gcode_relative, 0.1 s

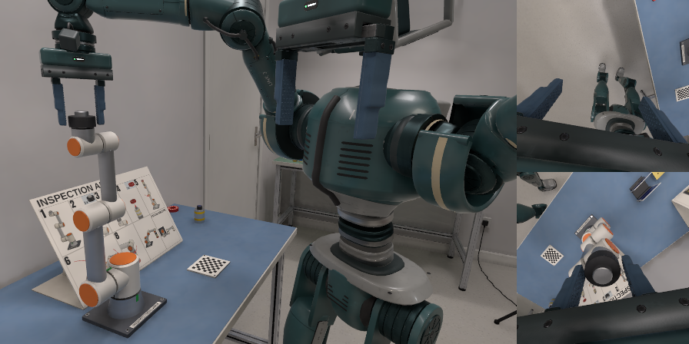R 535 -258 1283, 0 0 -100, 100 6 0, 53. L 351 193 1322, 0 0 -100, 0 -100 0, 110. Base. Camera 593 444 1348, -54 -81 -25, -84 55 4

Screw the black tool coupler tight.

T1 G91 G1 X0.0 Y0.0 Z0.0 A0.0 B0.0 C0.0 S37.2
